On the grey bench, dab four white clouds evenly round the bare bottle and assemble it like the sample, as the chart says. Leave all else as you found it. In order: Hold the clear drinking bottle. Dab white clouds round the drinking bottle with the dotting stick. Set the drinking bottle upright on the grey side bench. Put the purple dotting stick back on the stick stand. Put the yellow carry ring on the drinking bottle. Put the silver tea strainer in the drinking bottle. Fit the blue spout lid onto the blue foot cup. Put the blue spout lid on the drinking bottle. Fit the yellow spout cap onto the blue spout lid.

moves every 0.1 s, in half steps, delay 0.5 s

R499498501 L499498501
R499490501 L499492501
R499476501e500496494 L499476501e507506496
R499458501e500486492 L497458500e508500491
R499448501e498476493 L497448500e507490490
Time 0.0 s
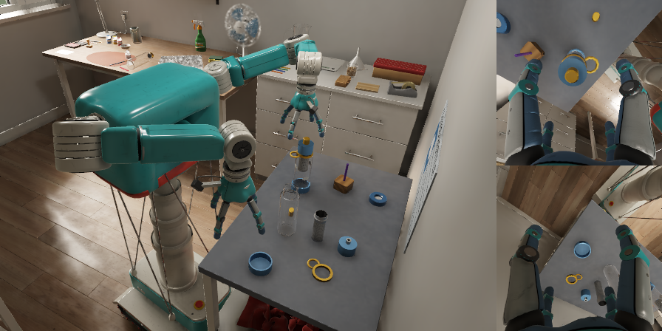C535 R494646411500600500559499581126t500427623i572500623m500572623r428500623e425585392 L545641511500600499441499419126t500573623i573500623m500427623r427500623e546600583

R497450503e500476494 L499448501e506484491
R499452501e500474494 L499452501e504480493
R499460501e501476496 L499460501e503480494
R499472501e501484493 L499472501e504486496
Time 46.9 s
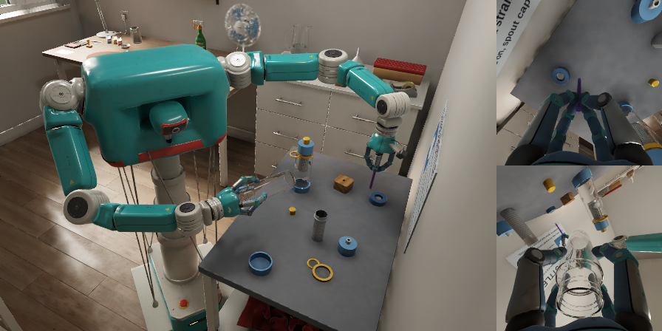C535 R507661451585500553484405526050t500468622i532500622m500532622r468500622e391663437 L594654474500600500452500412001t500506622i507500622m500492622r493500622e570600543

R499496501491500494500i458497474m503460476r539497478 L401456482i470498474r531498472
R499496501491500494500t500530486i458497474m503460476r539497478 L398458490i470498474r531498472
R499496501493500493500i458497474m503460476r539497478 L397460494i470498474r531498472
R500496503493500493500i458497474m503460476r539496478 L395460496i470498474r531498472
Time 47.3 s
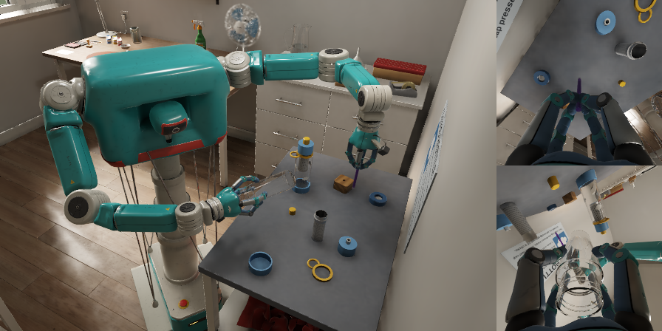C535 R508661451585500553481407532050t500468623i532500622m500532622r468500622e392663437 L578645465500600500452500412001t500506622i507500622m500492622r493500622e569597537

R500496503491500494500i458497474m503460477r539496478 L397462497i470498474r531498472e488480466
R499496501490500493500i458497474m503460477r539496478 L398462496i470498474r531498472e485478461
R499496501490500493500i458497474m503460476r539496478 L398464496i470498474r531498472
R499498501491500494500t500531485i458497474m503460476r539496478 L402472497500500500500i470498474r531498472
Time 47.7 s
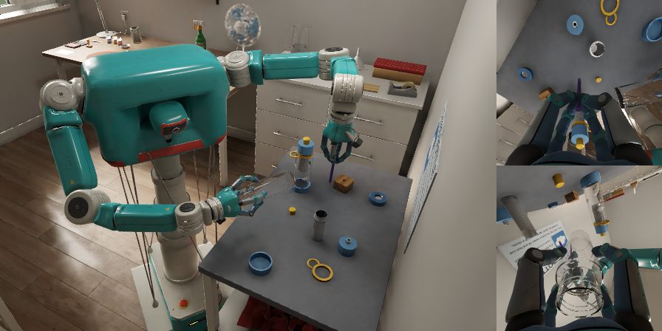C535 R507661451585500553477411538050t500468623i532500622m500532622r468500622e392663437 L556637462500600500452500412001t500506622i507500622m500492622r493500622e568594531

Ri458497474m503460476r539496478 L418490498i470498474r531498472
Rt500530486i458497474m503460476r539496478 L439504499i470498474r531498472
Ri458497474m503460476r539496478 L465516499i470498474r531498472
Ri458497474m503460477r539496478 L483522500i470498474r531498472
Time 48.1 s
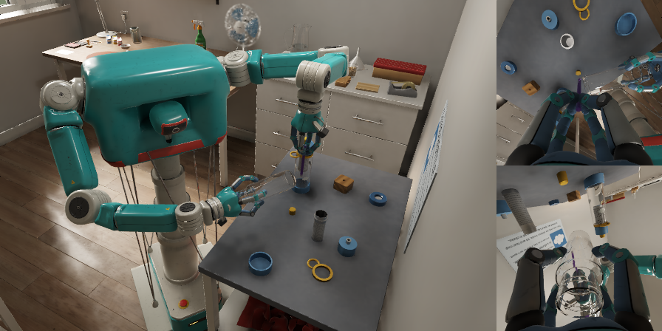C535 R508661451585500553472414544050t500468623i532500622m500532622r468500622e392664438 L534629460500600500452500412001t500506622i507500622m500492622r493500622e565590523

Ri458497474m503461477r539496478 L494522503i470498474r531498472
Rt500531485i458497474m503460476r539496478 L499520501i470498474r531498472
Ri458497474m503460476r539496478 Li470498474r531498472
Rt500530486i458497474m503461476r539496478 L500500503i470498474r531498472
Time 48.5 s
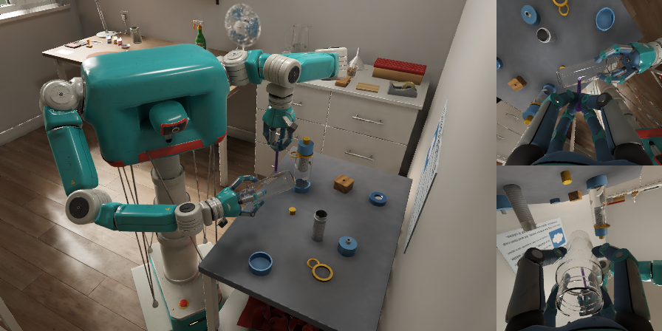C535 R508661451585500553471416546050t500468623i532500622m500532622r468500622e392664438 L518628460500600500452500412001t500506622i507500622m500492622r493500622e562590515

Rt500529487i458497475m503461477r539496478 L500488503i470498474r531498472
R500494503496500496500t500530486i458497474m503461476r539496478 L500480503i470498474r531498472
R500496503480500486500t500531485i458497474m503461477r539496478 L501484501i470498474r531498472
R499496501467500479500i458497474m503461477r539496478 L503494503i470498474r531498472
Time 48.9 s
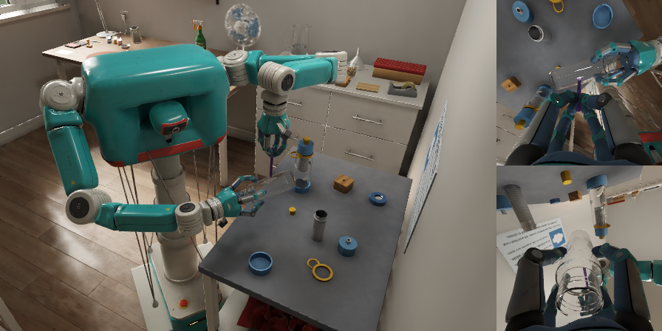C535 R507662451585500553471416546050t500468623i533500622m500532622r468500622e392664438 L517633459500600500452500412001t500506622i507500622m500492622r493500622e562592515

R499496501476500485500i458497474m503461477r539496478 L501508504i470498474r531498472
R499498501490500493500t500530486i458497474m503461477r539496478 L500516503i470498474r531498472
Ri458497474m503461477r539496478 L499510501i470498474r531498472
R499496501501500499500i458496475m503461477r539496478 L499500501i470498474r531498472
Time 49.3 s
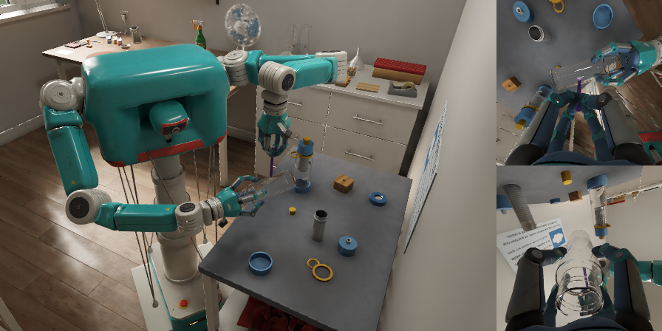C535 R508661451585500553469418549050t500468623i532500622m500532622r468500622e392664438 L517631459500600500452500412001t500506622i507500622m500492622r493500622e562591515

Ri458496475m503461477r539496478 L497488503i470498474r531498472
R500494503496500496500i458496475m503461477r539496478 L500480503i470498474r531498472
R500496503480500486500t500531485i458496474m503461477r539496478 L499484501i470498474r531498472
R499496501467500479500i458496474m503461477r539496478 L499494501i470498474r531498472
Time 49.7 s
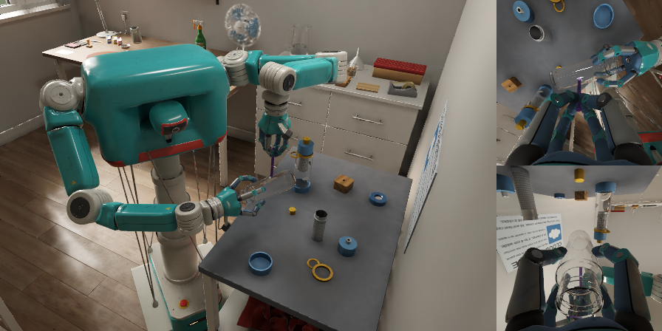C535 R508662451585501553463429560050t500468623i533500622m500532622r468500622e392665439 L518633460500600500452500412001t500506622i507500622m500492622r493500622e562592516

R499496501476500485500i458496474m503461477r539496478 L499508501i470498474r531498472
R499496501490500493500t500530486i458496474m503461477r539496478 L499516501i470498474r531498472
Ri458496474m503461477r539496478 Li470498474r531498472
Ri459496475m503461477r539496478 Li470498474r531498472
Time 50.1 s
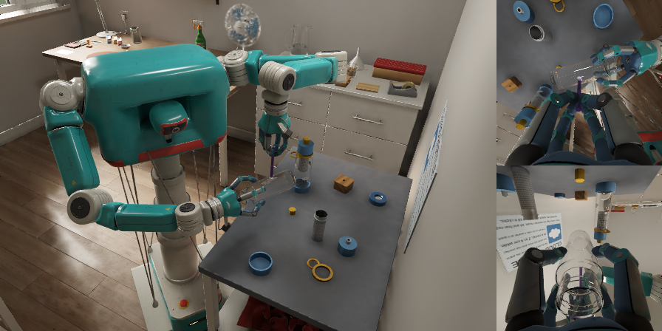C535 R508661451585500553461432562050t500468623i533500622m500532622r468500622e392665440 L518631460500600500452500412001t500506622i507500622m500492622r493500622e562591516

Ri459496475m503461477r539496478 Li470498474r531498472
Ri458496475m503461477r539496478 L500500503i470498474r531498472
Ri458496475m503461477r539496478 Li470498474r531498472
Ri458496475m503461477r539496478 Li470498474r531498472
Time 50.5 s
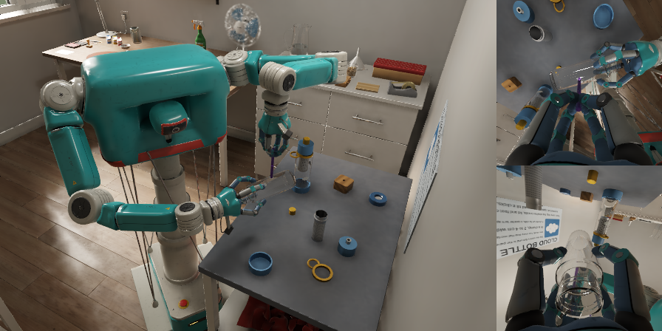C535 R508662451585500553456445571050t500468623i533500622m500532622r468500622e392665440 L518633460500600500452500412001t500506622i507500622m500492622r493500622e562592515

Ri458496475m504461477r539496478 L499496501i470498474r531498472
Ri458496475m504461477r539496478 L499486501i470498474r531498472
Ri458496475m504461477r539496478 L500476503i470498474r531498472
Rt500531485i458496474m504461477r539496478 L510466501i470498474r531498472
Ri458496474m504461477r539496478 L525466502i470498474r531498472
Ri458496474m504461477r539496478 L548480505i470498474r531498472
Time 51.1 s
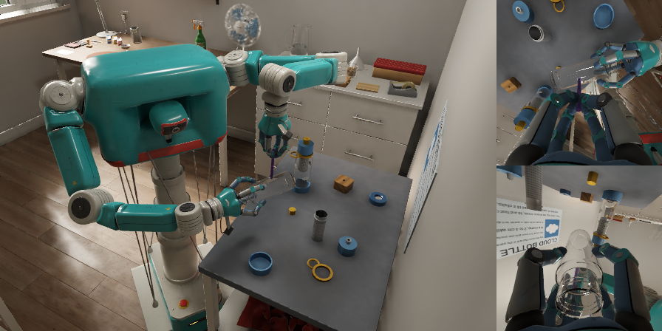C535 R508661451585500553456445571050t500468623i533500622m500532622r468500622e392665440 L518633460500600500452500412001t500506622i507500622m500492622r493500622e562592516

R500498503503500500500i458496474m504461477r539496478 L569498506i470498474r531498472
Ri458496474m504461477r539496478 L588516507i470498474r531498472
R500496503501500501500i458496474m504461477r539496478 L596526507i470498474r531498472
R499496501501500501500i458496474m504461477r539496478 L601532506i470498474r531498472
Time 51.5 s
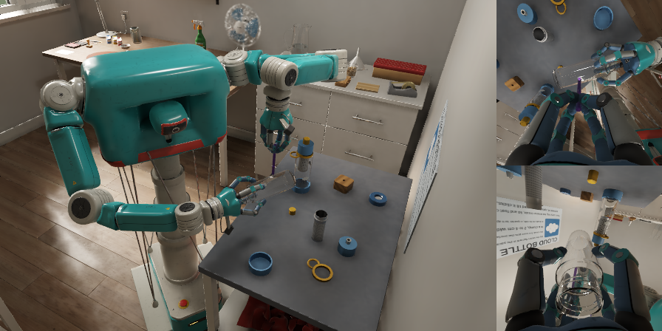C535 R508661451585500553456445571050t500468623i532500622m500532622r468500622e392665440 L522627460500600500452500412001t500506622i507500622m500492622r493500622e562590517

Ri458496474m504461477r539496478 L601534506i470498474r531498472
R499498501503500500500i458496474m504461477r539496478 L601534508i470498474r531498472e510510538
Ri458496474m504461477r539496478 L599534507i470498474r531498472e508510530
R499496501503500500500i458496474m504461477r539496478 L596534510i470498474r531498472e506512523
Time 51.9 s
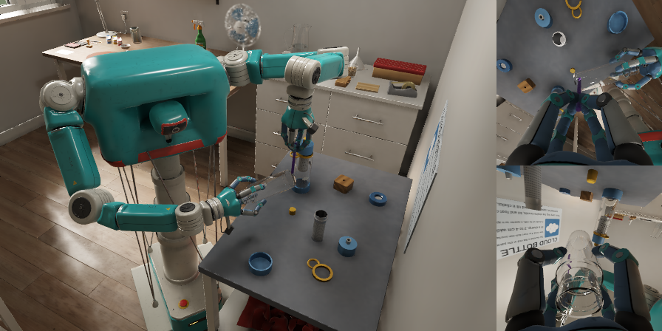C535 R508661451585500553456444570050t500468623i532500622m500532622r468500622e392665440 L541631461500600500452500412001t500506622i507500622m500492622r493500622e566592526

R499496501503500503500i458496474m504461477r539496478 L596536516i470498474r531498472
Ri458496474m504461477r539496478 L594536524i470498474r531498472
Rt500530486i458496474m504461477r539496478 L591540533i470498474r531498472
R499496501503500500500i458496474m504461477r539496478 L587542543i470498474r531498472
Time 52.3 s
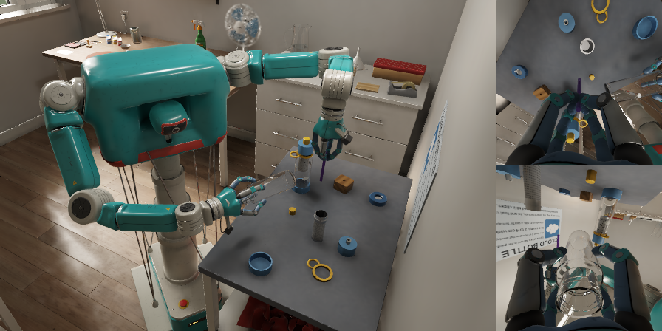C535 R508661451585500553456443569050t500468623i532500622m500532622r468500622e392665440 L560638462500600500452500412001t500506622i507500622m500492622r493500622e568595533

Rt500531485i458496474m504461477r539496478e502506507 L581542548500500500500i470498474r531498472
R499496501503500500500i458496474m504461477r539496478 L580544553i470498474r531498472
Ri458496474m504461477r539496478 L579544554i470498474r531498472
R500496503501500501500i458496474m504461477r539496478 L577546553i470498474r531498472
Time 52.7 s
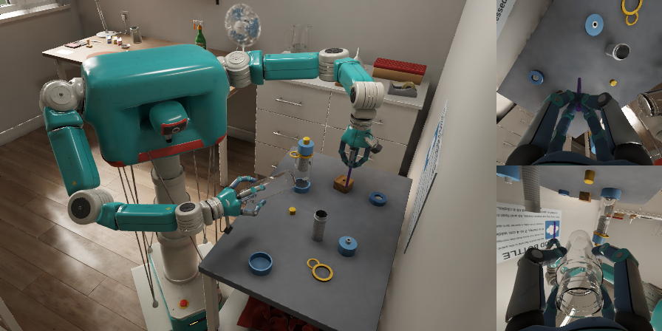C535 R508661451585500553457441569050t500468623i532500622m500532622r468500622e392665440 L581647466500600500452500412001t500506622i507500622m500492622r493500622e570598538

Ri458496474m504461477r539496478 L573546551i470498474r531498472
R499496501503500500500i458496474m504461477r539496478 L561548543i470498474r531498472
R499496501503500500500i458496474m504461477r539496478 L547548535i470498474r531498472
R499496501503500500500i458496474m504461477r539496478 L527548521i470498474r531498472
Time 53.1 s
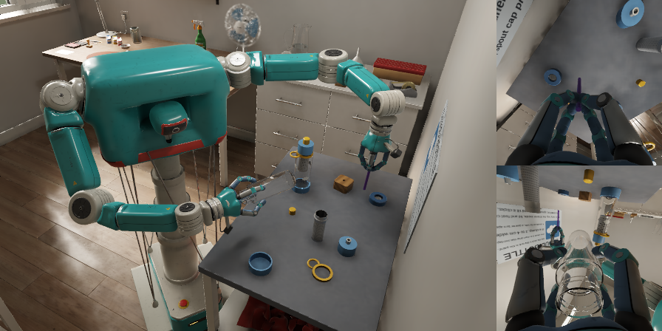C535 R508661451585500553458440568050t500468623i532500622m500532622r468500622e392666440 L599657477500600500452500412001t500506622i507500622m500492622r493500622e570601544

R499496501501500501500i458496474m504461477r539496478 L513546510i470498474r531498472
R499498501501500501500i458496474m504461477r539496478 L503534503i470498474r531498472
R499496501503500500500i458496474m504461477r538496478 L500522503i470498474r531498472
R499496501503500500500i458496474m504461477r538496478 L499508501i470498474r531498472
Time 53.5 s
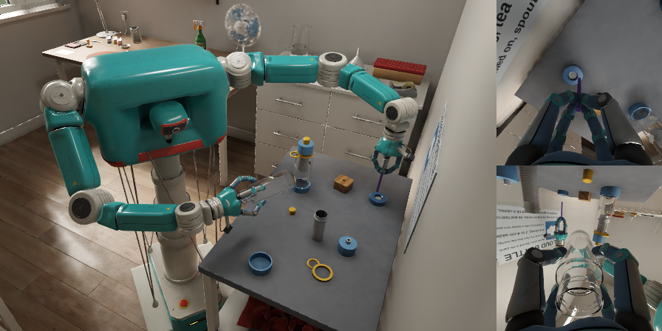C535 R508661451585500553458438567050t500468623i532500622m500532622r468500622e392666440 L613669487500600500452500412001t500506622i507500622m500492622r493500622e571606545

Ri458496474m504461477r538496478 L499498501i470498474r531498472
R500498503501500501500i458496474m504461477r539496478 L499488501i470498474r531498472
Ri458496474m504461477r538496478 L497474500i470498474r531498472
R499496501503500500500i458496474m504461477r538496478 L491456497i470498474r531498472
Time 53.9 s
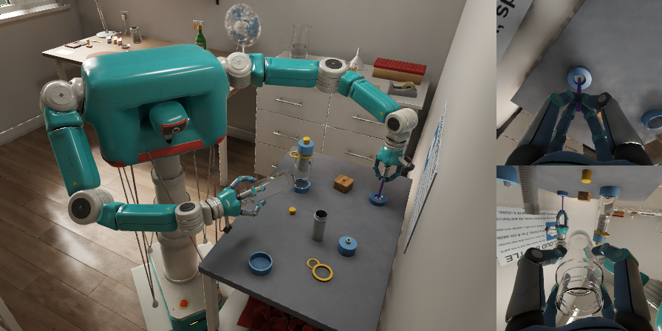C535 R508661451585500553459437566050t500468623i532500622m500532622r468500622e392666440 L614676488500600500452500412001t500506622i507500622m500492622r493500622e571610545

R497494500503500500500i458496474m504461477r538496478 L481444490i470498474r531498472
R499496501i458496474m504461477r538496478 L461440477i470498474r531498472
R499496501501500501500i458496474m504461477r538496478 L443440461i470498474r531498472
Ri458496474m504461477r538496478 L430442454i470498474r531498472
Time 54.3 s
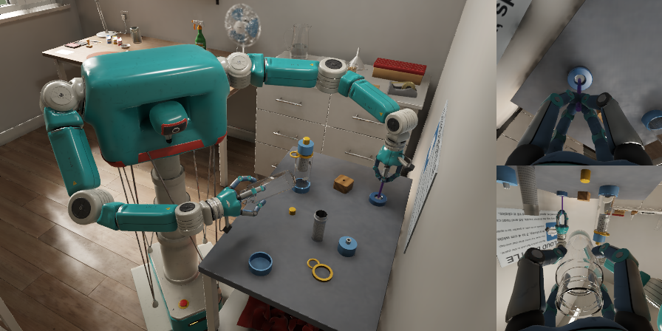C535 R508661451585500553460436565050t500468623i532500622m500532622r468500622e392666440 L614674488500600500452500412001t500506622i507500622m500492622r493500622e571609545

R499496501503500500500i458496474m504461477r538496478 L421446452i470498474r531498472
R500496503503500500500i458496474m504461477r538496478 L417448447i470498474r531498472
Ri458496474m504461477r538496478 L416448446i470498474r531498472e495480473
R499496501501500501500i458496474m504461477r538496478 L414448450i470498474r531498472
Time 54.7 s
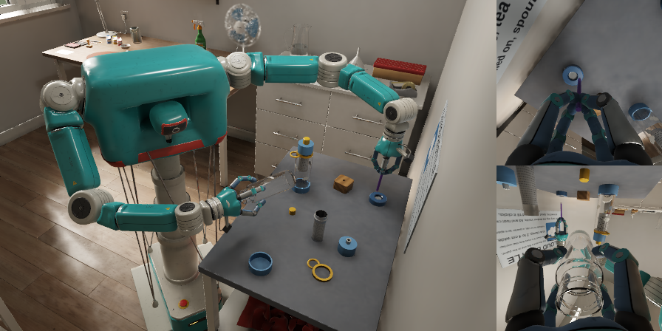C535 R507661451585500553460434564050t500468623i532500622m500532622r468500622e392665440 L605661481500600500452500412001t500506622i507500622m500492622r493500622e571603546

Ri458496474m504461477r538496478 L410452458i470498474r531498472
R499498501503500500500i458496474m504461477r538496478 L405454466i470498474r531498472
R499498501503500500500i458496474m504461477r538496478 L403456473i470498474r531498472
R499496501i458496474m504461477r538496478 L401456482i470498474r531498472
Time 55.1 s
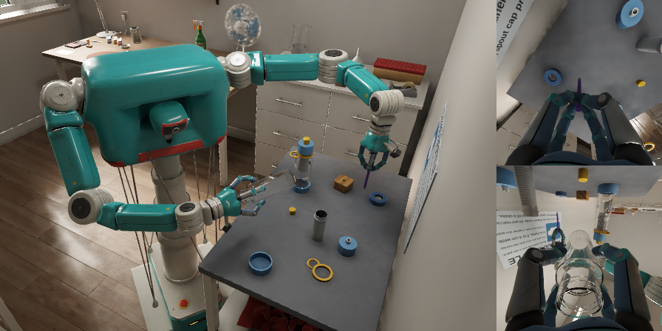C535 R508661451585500553460433563050t500468623i532500622m500532622r468500622e392665440 L589651471500600500452500412001t500506622i507500622m500492622r493500622e570599541

R499496501501500501500i458496474m504461477r538496478 L398458490i470498474r531498472
Ri458496474m504461477r538496478 L397460494i470498474r531498472
R500496503503500500500i458496474m504461477r538496478 L397460494i470498474r531498472
R499496501503500500500i458496474m504461477r538496478 L395462496i470498474r531498472
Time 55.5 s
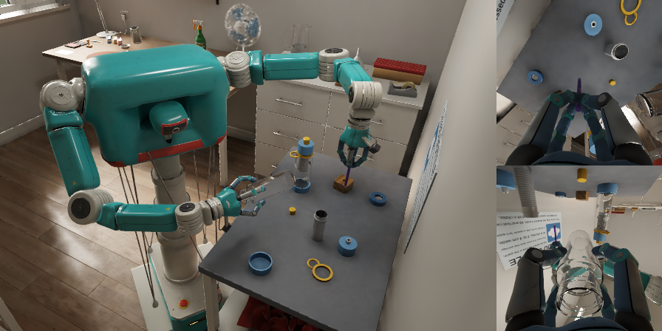C535 R508661451585500553461432562050t500468623i532500622m500532622r468500622e392665440 L570642463500600500452500412001t500506622i507500622m500492622r493500622e569596535

Ri458496474m504461477r538496478 L397462497i470498474r531498472
R499496501501500501500i458496474m504461477r538496478 L400466497i470498474r531498472e481480454
Ri458496474m504461477r538496478 L404472496i470498474r531498472e478480451
R499496501501500501500i458496474m504461477r538496478 L419488497i470498474r531498472e481486459
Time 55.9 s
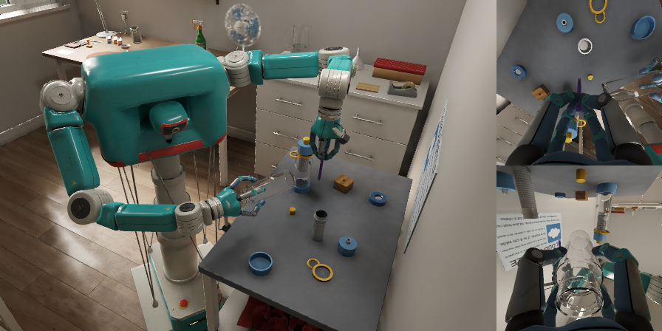C535 R508661451585500553462431561050t500468623i532500622m500532622r468500622e392665440 L545633461500600500452500412001t500506622i507500622m500492622r493500622e567593529

Ri458496474m504461477r538496478 L438504498i470498474r531498472e485500466
Ri458496474m504461477r538496478 L463516501i470498474r531498472
Ri458496474m504461477r538496478 L483522500i470498474m500530476r531498472
Ri458496474m504461477r538495478 L496522501i470498474r531498472
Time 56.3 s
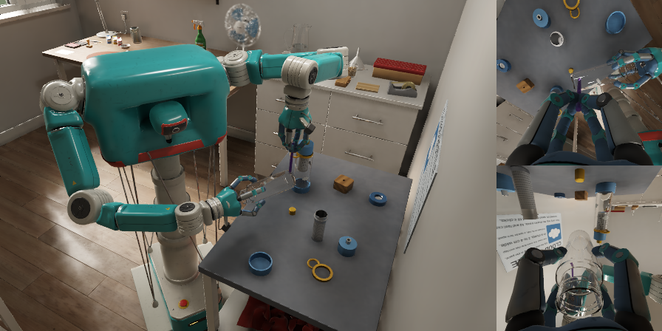C535 R508661451585500553462430560050t500468623i532500622m500532622r468500622e392665440 L526627460500600500452500412001t500506622i507500622m500492622r493500622e564589519

Ri458496474m504461477r538495478 L497518503i470498474r531498472
Ri458496474m504461477r538495478 L499510501i470498474r531498472
Ri458496474m504461477r538495478 L500500503i470498474r531498472
Rt500530486i458496475m504461478r538495479 L500488503i470498474r531498472
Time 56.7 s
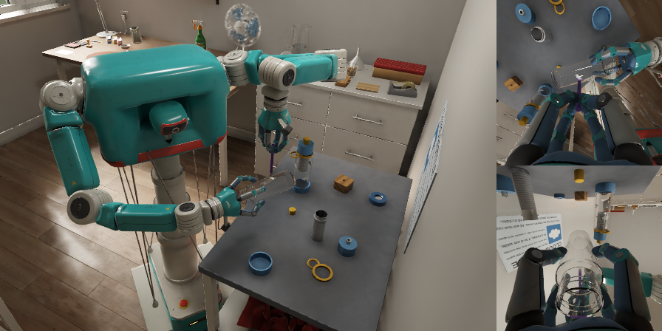C535 R507661451585500553463429560050t500468623i532500622m500532622r468500622e392665439 L517630459500600500452500412001t500506622i507500622m500492622r493500622e562590515

R500494503496500496500i458496475m504461478r538495479 L499480501i470498474r531498472
R499496501479500485500t500531485i458496474m504461477r538495478 L499484501i470498474r531498472
R499498501467500476500i458496474m504461478r538495479 L499494501i470498474r531498472
R500498503477500483500i458496474m504461477r538495478 L499508501i470498474r531498472
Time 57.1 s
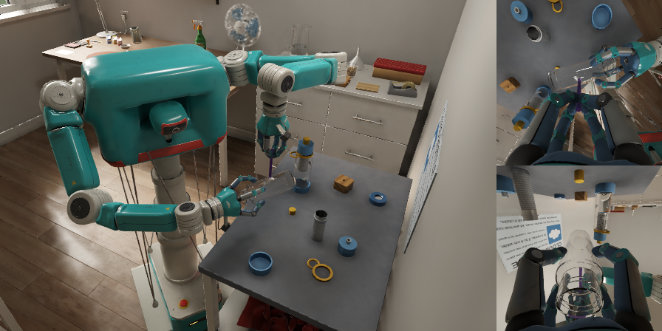C535 R507661451585501553463429560050t500468623i532500622m500532622r468500622e392665439 L517633459500600500452500412001t500506622i507500622m500492622r493500622e562592515

R500496503491500494500i458496474m504461477r538495478 L499516501i470498474r531498472
Ri458496474m504461477r538495478 Li470498474r531498472
Rt500530486i459496475m504461478r538495479 Li470498474r531498472
Ri459496475m504461478r538495479 L500488503i470498474r531498472
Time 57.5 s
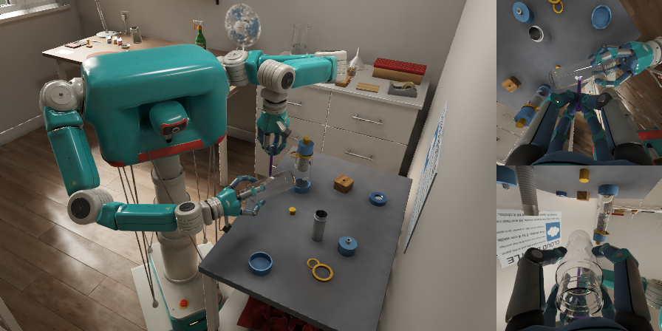C535 R507661451585500553457442569050t500468623i532500622m500532622r468500622e392666440 L517631459500600500452500412001t500506622i507500622m500492622r493500622e562591515

R500494503496500496500i458496475m504461478r538495479 L500480503i470498474r531498472
R499496501480500486500t500531485i458496474m504461478r538495479 L500484503i470498474m500530475r531498472
R499498501467500479500i458496474m504461478r538495479 L501494504i470498474r531498472
R499498501476500485500i458496474m504461478r538495478 L501508504i470498474r531498472
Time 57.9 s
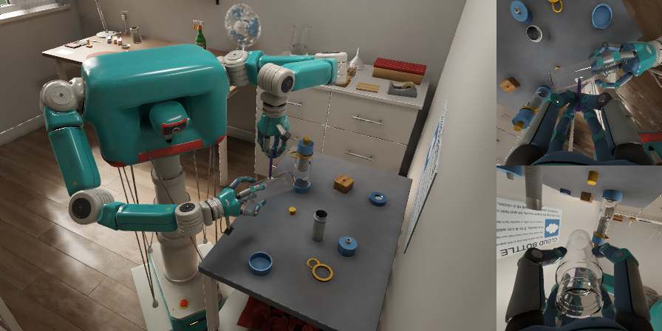C535 R508661451585500553456445571050t500468623i533500622m500532622r468500622e392666440 L517633459500600500452500412001t500506622i507500622m500492622r493500622e562592515

Ri458496474m504461477r538495478 L500516503i470498474r531498472
Ri458496474m504461477r538495478 Li470498474r531498472
Ri459496475m504461478r538495479 Li470498474r531498472
R499494501500500497500i459496475m504461478r538495479 Li470498474r531498472
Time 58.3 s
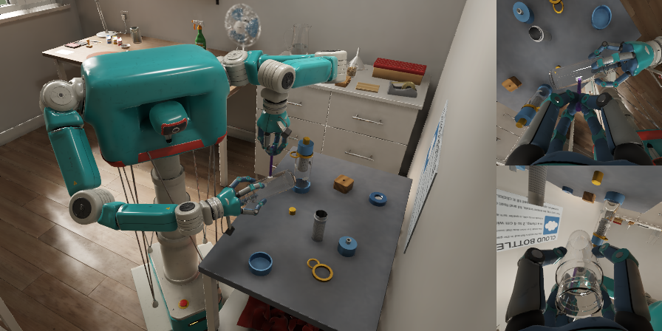C535 R508661451585500553452459577050t500468623i532500622m500532622r468500622e393666441 L517631459500600500452500412001t500506622i507500622m500492622r493500622e562591515

Ri458496475m504461478r538495479 Li470498474r531498472
Ri458496475m504461478r538495479 Li470498474r531498472
Ri459496475m504461478r538495479 Li470498474r531498472
Ri459496475m504461478r538495479 L499498501i470498474r531498472
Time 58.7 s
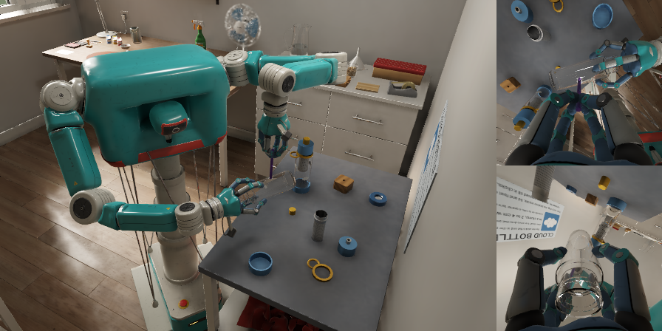C535 R508661451585501553451463579050t500468623i533500622m500532622r468500622e393666441 L517633459500600500452500412001t500506622i507500622m500492622r493500622e562592515

Ri459496475m504461478r538495479 L499488501i470498474r531498472
Ri458496475m504462478r538495479 L501476501i470498474r531498472
Ri458496474m504461478r538495479 L511466503499500499500i470498474r531498472
Ri458496474m504461478r538495478 L525464502i470498474r531498472
R500498503497500497500i458496474m504462478r538495478 L548478505i470498474r531498472
R500498503493500496500i458496474m504462478r538495478 L571498505i470498474r531498472
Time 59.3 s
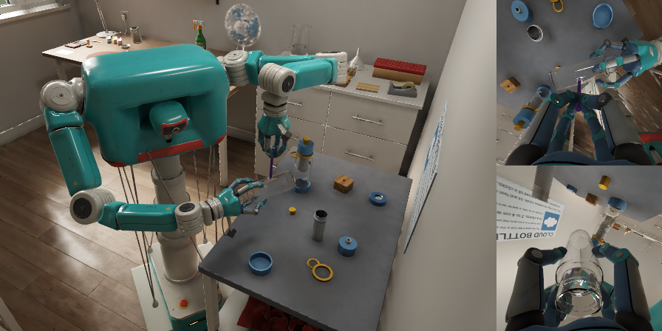C535 R508661451585500553451464579050t500468623i533500622m500532622r468500622e393666441 L517633459500600500452500412001t500506622i507500622m500492622r493500622e562592515

R500498503491500494500i458496474m504462478r538495478 L589516506i470498474r531498472
R499496501490500493500i458496474m504462478r538495478 L598528508i470498474r531498472
R499496501490500493500i458496474m504462478r538495478 L601534508500500500500i470498474r531498472
R499496501491500494500i458496474m504462478r538495478 L599534507i470498474r531498472
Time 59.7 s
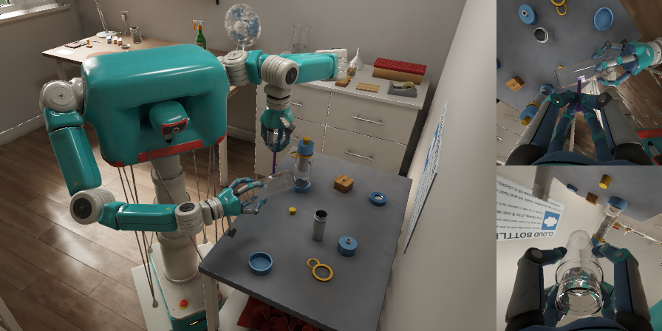C535 R507661451585500553450465579050t500468623i532500622m500532622r468500622e393666442 L523626460500600500452500412001t500506622i507500622m500492622r493500622e563589518

R499496501491500494500i458496474m504462478r538495478 L599534507i470498474r531498472
R499496501491500494500i458496474m504462478r538495478 L601534508i470498474r531498472
R500496503490500493500i458496474m504462478r538495478 L598534511i470498474r531498472
R500496503490500493500i458495475m504462478r538495479 L596536516i470498474r531498472
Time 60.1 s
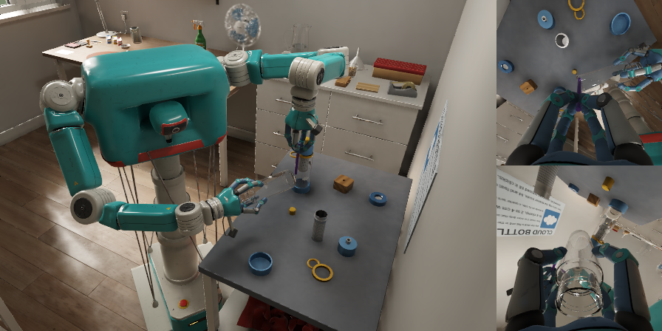C535 R508661451585500553449473581050t500468623i532500622m500532622r468500622e393667442 L544632461500600500452500412001t500506622i507500622m500492622r493500622e567593528

R499496501493500493500i458495475m504462478r538495479 L594538524i470498474r531498472e505506524
R499496501493500493500i458496474m504462478r538495478 L591538533i470498474r531498472
R499496501491500494500i458496474m504462478r538495478 L585538541i470498474r531498472
R499496501491500494500i458495474m504462478r538495478 L583542547500500500500i470498474r531498472
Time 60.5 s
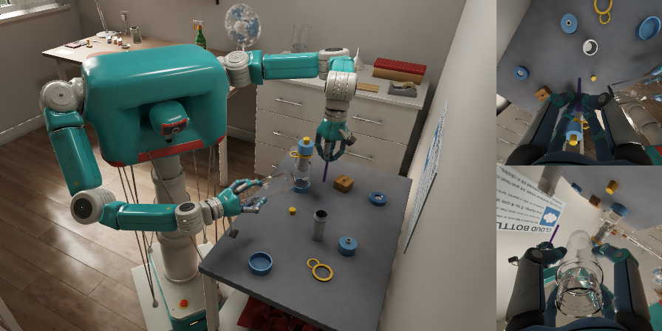C535 R508661451585500553448479583050t500468623i532500622m500532622r468500622e393667442 L563639462500600500452500412001t500506622i507500622m500492622r493500622e569596534

R499496501491500494500i458495475m504462478r538495479 L583544553i470498474r531498472
R500496503490500493500i458495475m504462478r538495479 L579546554i470498474r531498472
R500496503490500493500i458495474m504462478r538495478 L577546555i470498474r531498472
R499498501491500494500i458495474m504462478r538495479 L574548553i470498474r531498472
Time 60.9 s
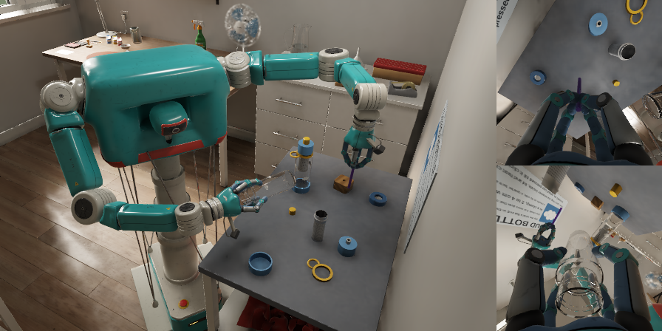C535 R508661451585500553447487584050t500468623i532500622m500532622r468500622e393667442 L583648468500600500452500412001t500506622i507500622m500492622r493500622e570598540

R499498501491500494500i458495474m504462478r538495478 L563548544i470498474r531498472
R499496501491500494500i458495474m504462478r538495478 L546548533i470498474r531498472
R499496501493500493500i458495475m504462478r538495479 L527548521i470498474r531498472
R499496501493500493500i458495475m504462478r538495479 L514546511i470498474r531498472
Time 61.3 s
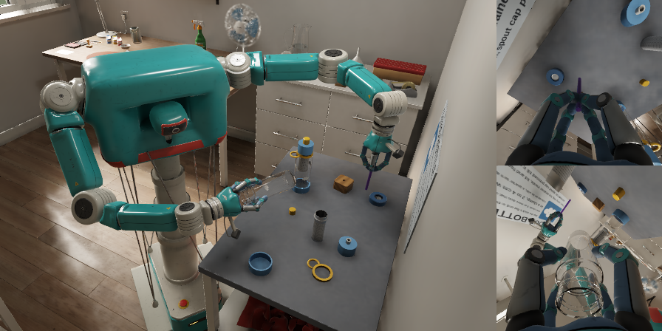C535 R508661451585500553447495585050t500468623i533500622m500532622r468500622e393667443 L601658479500600500452500412001t500506622i507500622m500492622r493500622e571602545

R499496501490500493500i458495474m504462478r538495479 L504536504i470498474r531498472
R499496501490500493500i458495474m504462478r538495479 L499522501i470498474r531498472
R499496501491500494500i458495474m504462478r538495478 Li470498474r531498472
R499498501491500494500i458495474m504462478r538495478 L499498501i470498474r531498472
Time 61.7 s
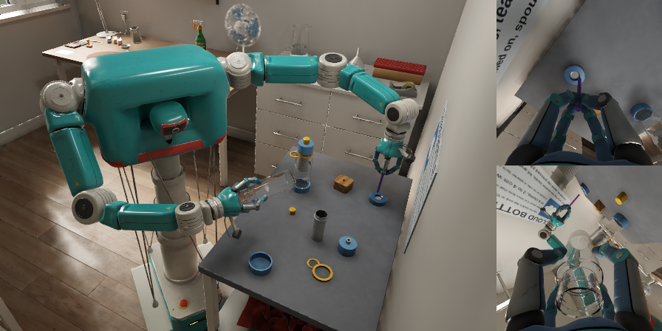C535 R508661451585500553447503585050t500468623i532500622m500532622r468500622e393668443 L613669487500600500452500412001t500506622i507500622m500492622r493500622e571607545

R499498501491500494500i458495475m504462479r538495479 L499488501i470498474r531498472
R499498501491500494500i458495475m504462479r538495479 L497474500i470497474r531498472
R499496501490500493500i458495474m504462478r538495478 L491454497i470497474r531498472
R499494501490500493500i458495474m504462478r538495478 L481444490i470497474r531498472
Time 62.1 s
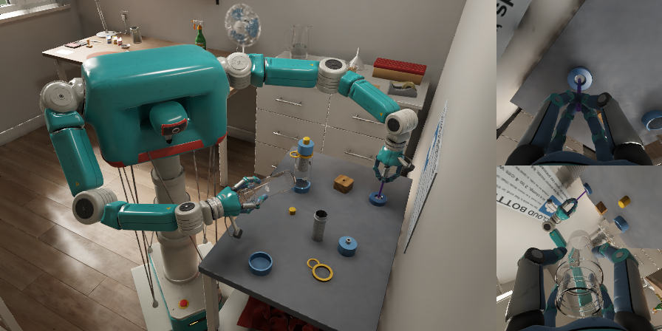C535 R507661451585500553447512584050t500468623i532500622m500532622r468500622e393668443 L614676488500600500452500412001t500506622i507500622m500492622r493500622e571609545

R500496503491500494500i458495474m504462478r538495478 L463440478i470497474r531498472
R499496501493500493500i458495475m504462479r538495479e504502510 L444442463i470497474r531498472
R499496501493500493500i458495475m504462479r538495479e503504511 L429442453i470497474r531498472
R499496501491500494500i458495474m504462478r538495478 L420446447i470497474r531498472
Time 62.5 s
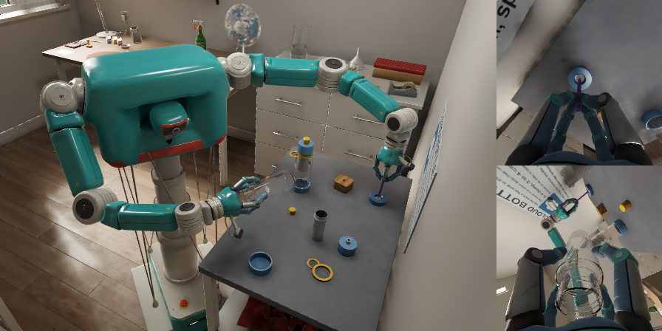C535 R507661451585500553448518583050t500468623i533500622m500532622r468500622e393668444 L614673488500600500452500412001t500506622i507500622m500492622r493500622e571607545

R500496503491500494500i458495474m504462478r538495478 L417448447i470497474r531498472
R499496501490500493500i458495474m504462478r538495478 L417448447i470497474r531498472
R499496501490500493500i458495475m504462479r538495479 L414450453i470497474r531498472
R499496501491500494500i458495475m504462479r538495479 L410452458i470497474r531498472
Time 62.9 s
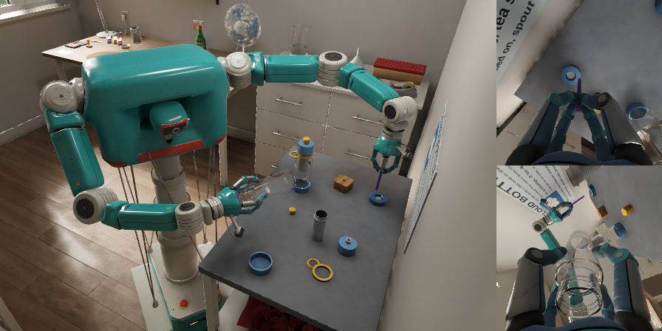C535 R507661451585500553449526582050t500468623i533500622m500532622r468500622e394668445 L605661481500600500452500412001t500506622i507500622m500492622r493500622e571602545

R500496503491500494500i458495474m504462478r538495478 L406452465i470497474r531498472
R500496503491500494500i458495474m504462478r538495478 L403454473i470497474r531498472
R499496501491500494500i458495474m504462478r538495478 L399456483i470497474r531498472
R499496501490500493500i458495475m504462479r538495479 L398458490i470497474r531498472
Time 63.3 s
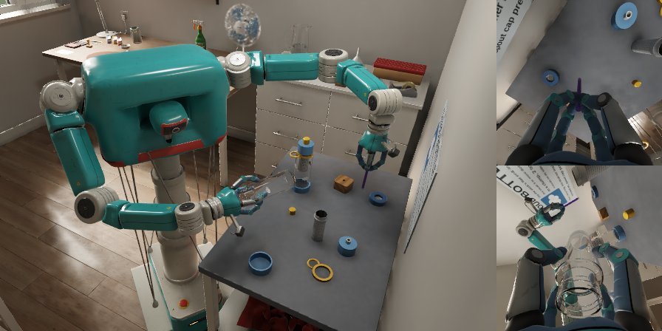C535 R507661451585500553450534580050t500468623i532500622m500532622r468500622e394669445 L588650470500600500452500412001t500506622i507500622m500492622r493500622e570599540

R499496501491500492500i458495475m504462479r538495479 L397460494i470497474r531497472e493478479
R499498501493500493500i458495474m504462478r538495478 L397460494i470497474r531497472
R499498501491500494500i458495474m504462478r538495478 L398460496500500500500i470497474r531497472
R499498501491500494500i458495474m504462478r538495478 L397462497i470497474r531497473
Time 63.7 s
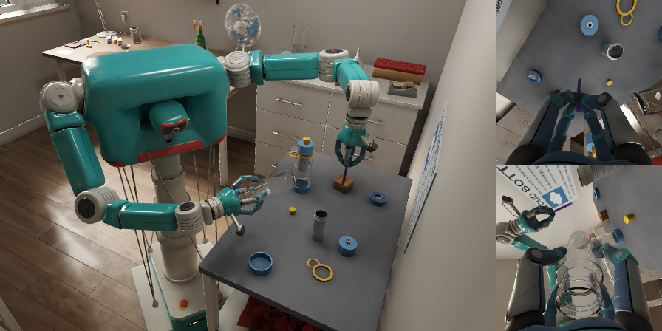C535 R508661451585500553451541577050t500468623i532500622m500532622r468500622e394669445 L567641463500600500452500412001t500506622i507500622m500492622r493500622e569596534

R499496501491500494500i458495475m504462479r538495479 L397466497i470497475r531497473
R499496501491500494500i458495475m504462479r538495479 L402472497i470497475r531497473
Ri458495474m504462478r538495478 L419488497i470497474r531497472
Ri458495474m504462478r538495478 L441504498i470497474r531497473
